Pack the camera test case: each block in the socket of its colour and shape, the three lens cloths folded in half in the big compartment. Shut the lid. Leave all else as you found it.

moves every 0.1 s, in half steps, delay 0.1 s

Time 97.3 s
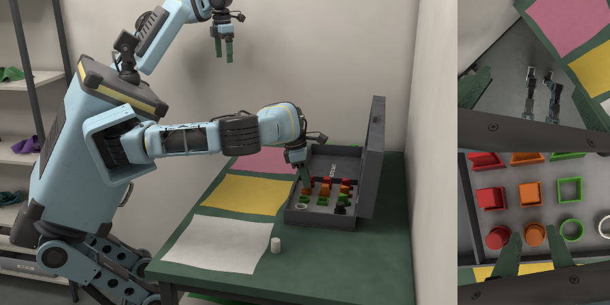C522 R555661583526596495483500401034e504596519 L491584690500600500535500406110e422553714

R485450466500500500503e481474467
R473470439
R464492417
R460504406
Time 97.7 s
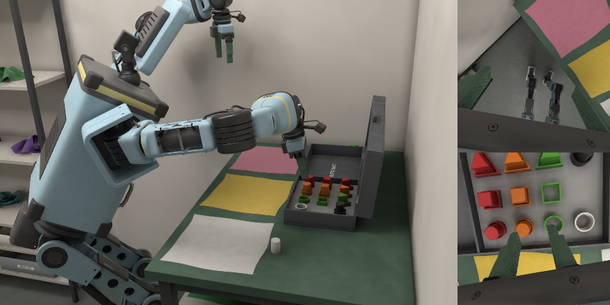C522 R550652574527596495483500401037e497593506 L491584690500600500535500406110e422554714

R459504408499500502503
R459504408
R459504408
R457504406
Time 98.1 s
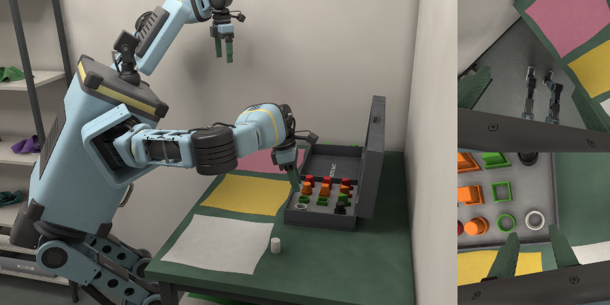C522 R543652556526596495483500401040e487597492 L491584690500600500535500406110e422554714

R457504406502500501504
R459504408
R459504408
R460506412
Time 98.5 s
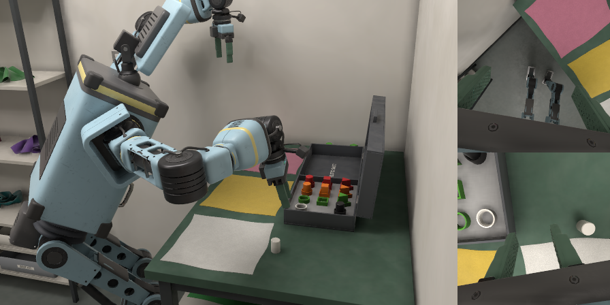C522 R533653535526596496483501401044e470605477 L491584690500600500535500406110e422554714

R465512421499500502500
R475526443
R485536466499500502503
R493534483e480520496
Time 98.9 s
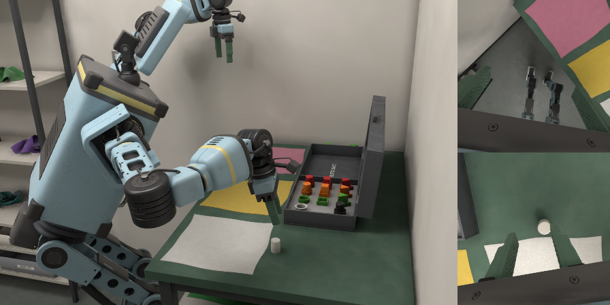C522 R526656519526597496484500401044e455612469 L491584690500600500535500406110e422554714

R497522495e493510496
R500510500e496504499
R500504500500500500500
hold
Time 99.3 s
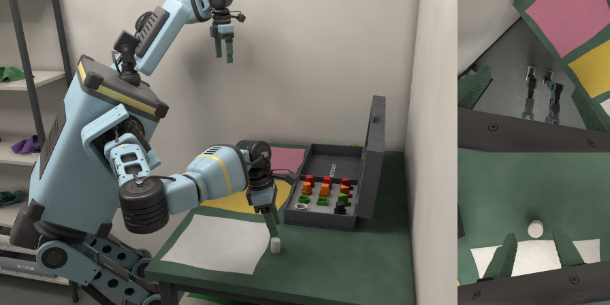C522 R525661516525597496484500401047e452615469 L491584690500600500535500406110e422553714

hold
hold
hold
R500508500
R500516500
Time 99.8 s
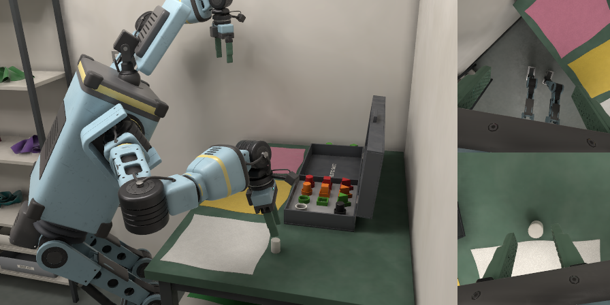C522 R525662516525597496484500401047e452615468 L491584690500600500535500406110e422554714

R501526498
R503534500
R503534500
R501528498
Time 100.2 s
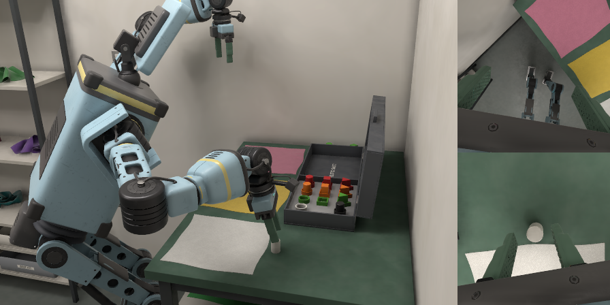C522 R526668516525597496484500401047e452615469 L491584690500600500535500406110e422554714

R500522500
R500516500
R500508500
hold
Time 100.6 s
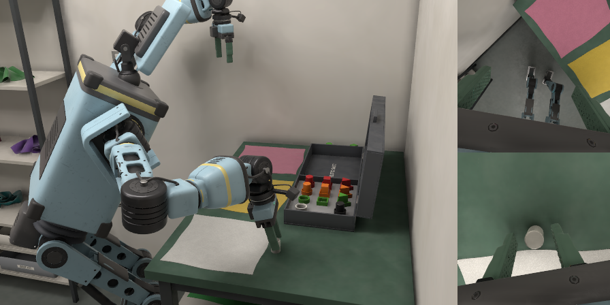C522 R526672516525597496484500401047e452615469 L491584690500600500535500406110e422554714

hold
R500500500500500500495
hold
R500500500500500500495
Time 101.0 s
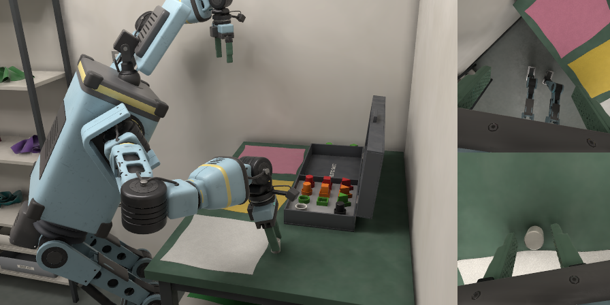C522 R526672516525597496484500401042e452615469 L491584690500600500535500406110e422554714

hold
R500500500500500500495
hold
R500500500500500500495
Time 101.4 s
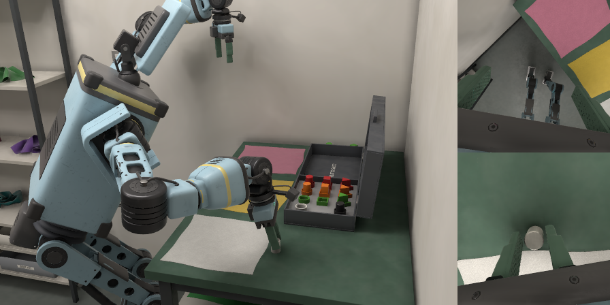C522 R526672516525597496484500401032e452615469 L491584690500600500535500406110e422554714

hold
R500500500500500500495
hold
R500500500500500500495
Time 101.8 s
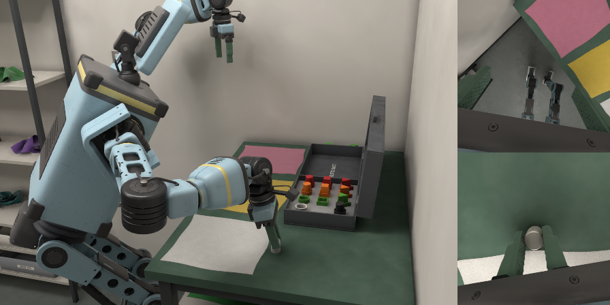C522 R526672516525597496484500401024e452615469 L491584690500600500535500406110e422554714

hold
R500500500500500500495
R500500500500500500504
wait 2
R500492500
R500484500
R500468500
R500454500
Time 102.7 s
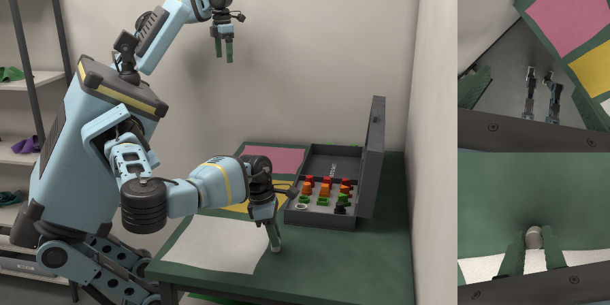C522 R526671516525597496484500401023e452615468 L491584690500600500535500406110e422554714

R500442503
R505440507
R513444525
R524452542
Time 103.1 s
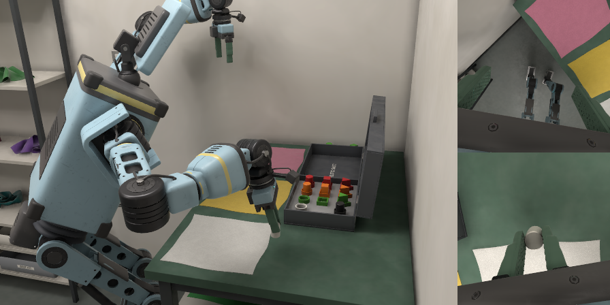C522 R526659517525597496484500401023e453614469 L491584690500600500535500406110e422554714

R535470563
R542488577
R544498584
R544500584
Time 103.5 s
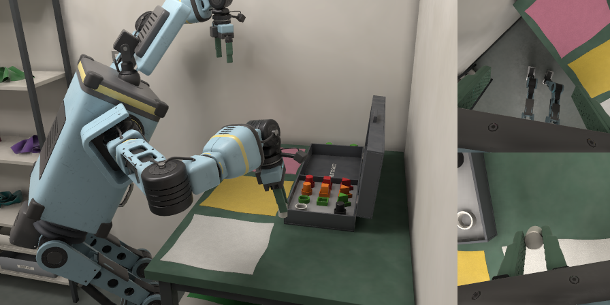C522 R533652530525597495484500401023e467606475 L491584690500600500535500406110e422554714

R544498584
R542498582
R539502577
R534510564
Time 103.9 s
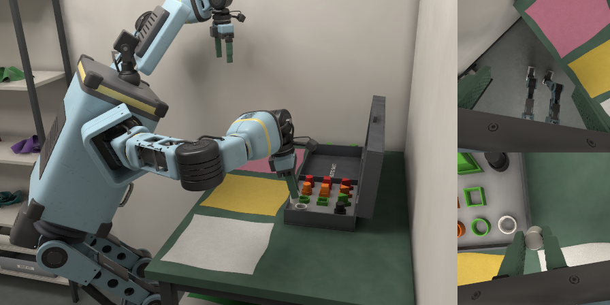C522 R542652548525597495484500401023e483600487 L491584690500600500535500406110e422554714

R522522541
R511532518
R502530504e503504503
R500520500e500500500
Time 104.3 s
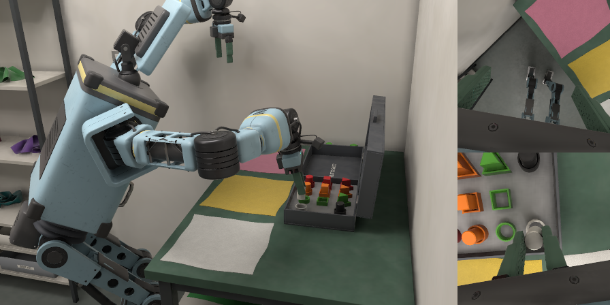C522 R547657558525597495484500401023e491599495 L491584690500600500535500406110e422553714

R500508500
hold
hold
hold
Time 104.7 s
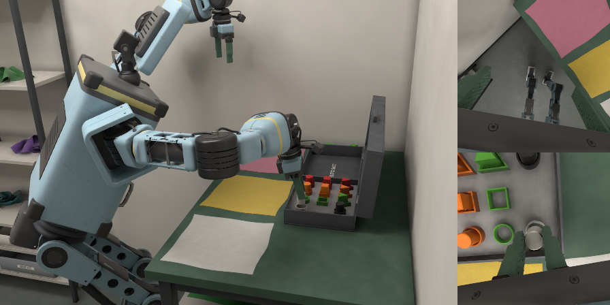C522 R547659558526597496484500401023e491599495 L491584690500600500535500406110e422554714

R501504498
R501508498
R500510500
R500510500
R500512500
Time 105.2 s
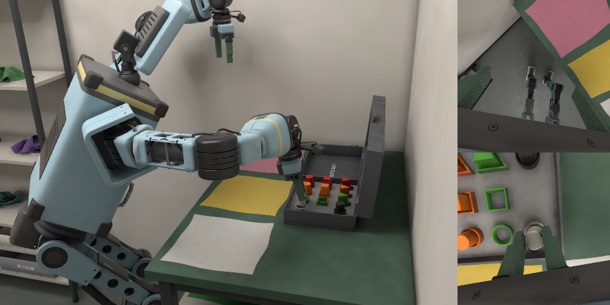C522 R548661558526597496484500401023e491600495 L491584690500600500535500406110e422554714

R500512500
R498512499
R498512499
R500512500
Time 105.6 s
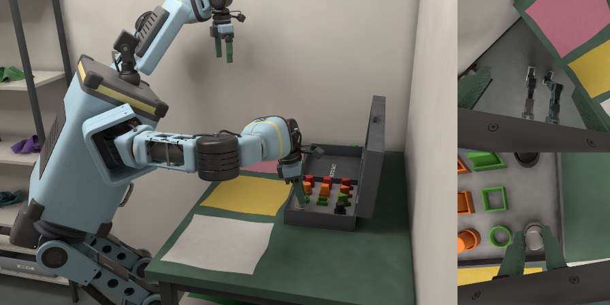C522 R547663558525597496484500401023e491601495 L491584690500600500535500406110e422554714

R500510500
hold
hold
R501502498500500500511
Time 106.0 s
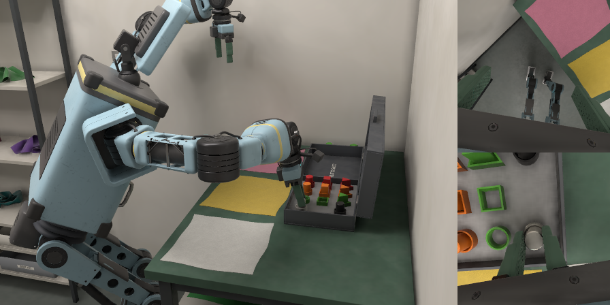C522 R547665558526597496484500401023e491601495 L491584690500600500535500406110e422554714

hold
hold
hold
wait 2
R499492502
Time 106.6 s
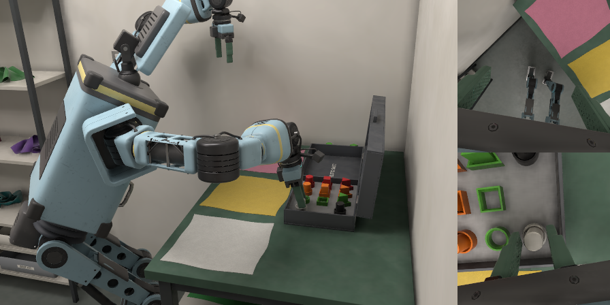C522 R548665557526597496484500401034e491602495 L491584690500600500535500406110e422554714

R499482502
R500466500
R500454500
R497450497500494500500
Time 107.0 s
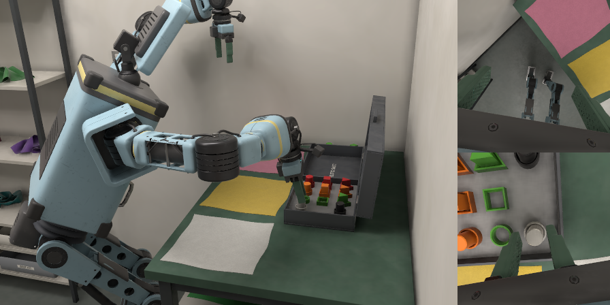C522 R547660557526597496484500401034e491601495 L491584690500600500535500406110e422554714

R493452496499486502500e489482491
R487464494497478503500e488484489
R482480490496472505503
R479494487496466505500
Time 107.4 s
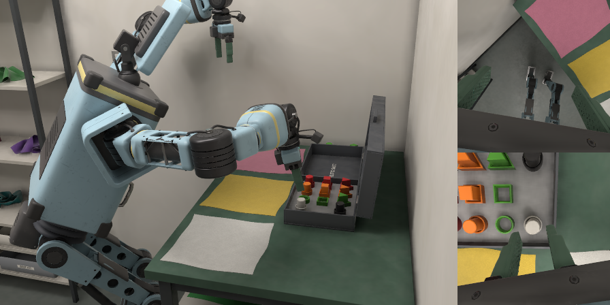C522 R545650556524597498499498400034e488597492 L491584690500600500535500406110e422554714

R479498487496464505504
R477502487496466505500
R477502487495466503505
R478502489495466503500
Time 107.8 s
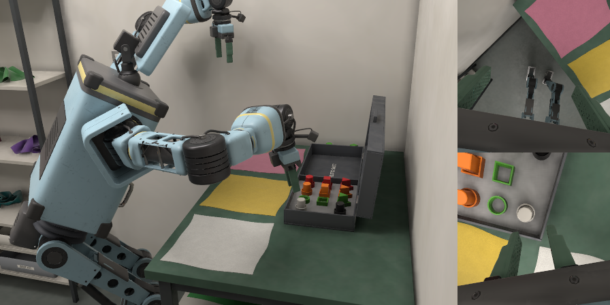C522 R540650553522598501526495404039e484599488 L491584690500600500535500406110e422554714

R478502489496464505500
R478502486496464505500
R478502486497466503500
R477502487497466503500
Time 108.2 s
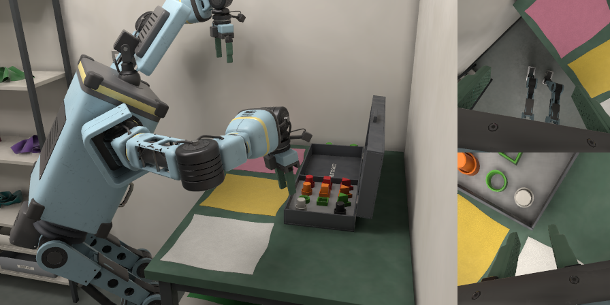C522 R536651551518598503548493413039e481600486 L491584690500600500535500406110e422554714

R477502487496466505503
R479500487496466505500
R479500487496466505500e485498490
R478502486496466505500
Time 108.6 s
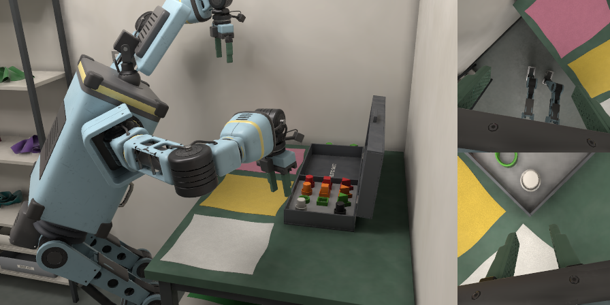C522 R531651548514599505569493428042e478602482 L491584690500600500535500406110e422554714

R477502487496464505503
R477502487496464505500
R478502486496466505500
R478502486496466505500
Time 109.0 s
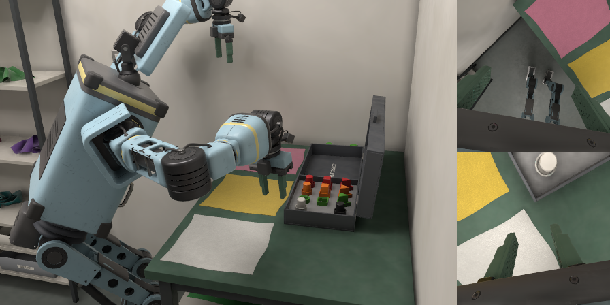C522 R526651545510599505586494450045e475603480 L491584690500600500535500406110e422554714

R477500487496466505500
R478500486495466503500
R478502486495466503503
R476502484496464505500
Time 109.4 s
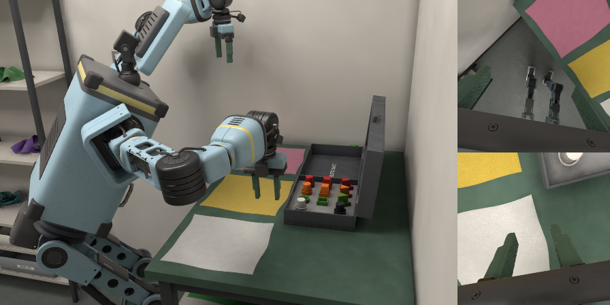C522 R521652542506600503596495474045e472604478 L491584690500600500535500406110e422554714

R478502486496464505500
R479502487496468505500
R479500487496470505500
R482500490497474503500
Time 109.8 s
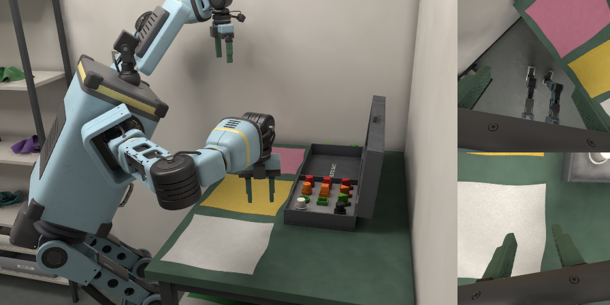C522 R515652538501600501600499503048e468606476 L491584690500600500535500406110e422554714

R488500492499480502500
R492502493499488502500
R495502496499492502500
hold
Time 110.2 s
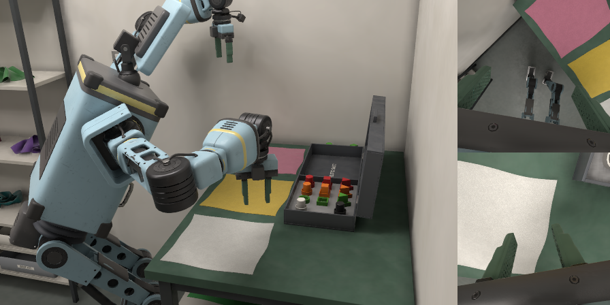C522 R513652537500600500599500514048e467606475 L491584690500600500535500406110e422554714

hold
B500500499
B500501494
B500501485
B500501475
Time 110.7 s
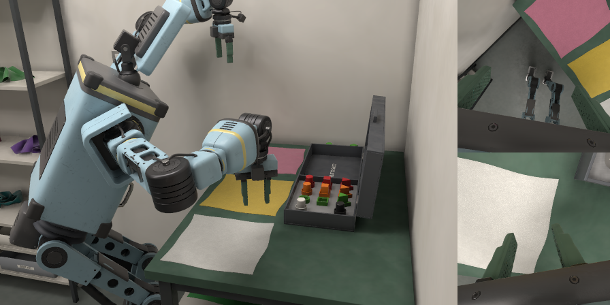C522 R512652536500600500599500513048e464606474 L492584689500600500534500406110e424554713

B500501464
B501502455
B501502446
B501503439
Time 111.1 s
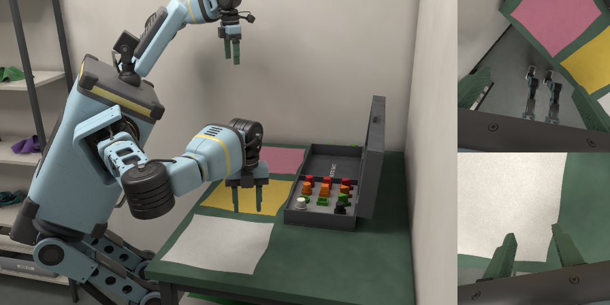C522 R505652524500600500600500503048e453606468 L500584679500600500525500403110e434554710

B501503432
B501503428
B501503424
B501503422
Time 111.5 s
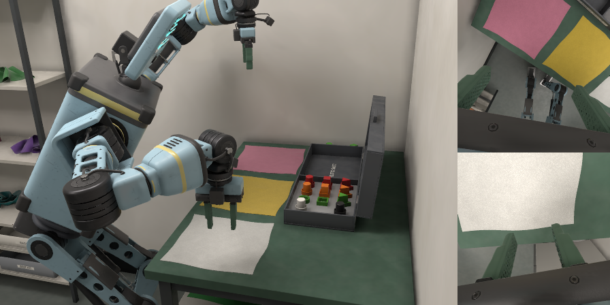C522 R488652503500600500599500483048e425606458 L514584656500600500505500400110e455554699

B501503422
B501503423
B501503425
B501503429
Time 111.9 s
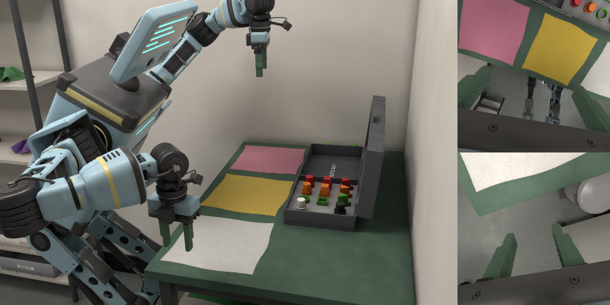C522 R458652481500600500590500457048e382606455 L524584621500600500478500402110e481554677

B501503434
B501503440
B501502448
B501501457
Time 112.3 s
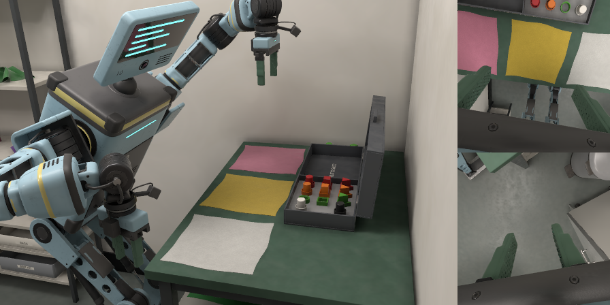C522 R434652471500600500580500441048e355606460 L526584596500600500459500409110e494554659

R500500500 B500501466
B500501476
B500501487
hold
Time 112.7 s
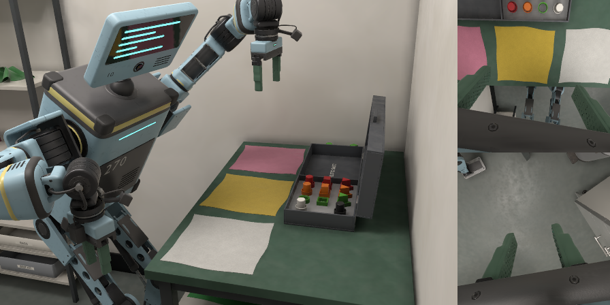C522 R422652468500600500575500433048e344606463 L524584583500600500451500413110e498554651

hold
hold
hold
L505504507500498500500
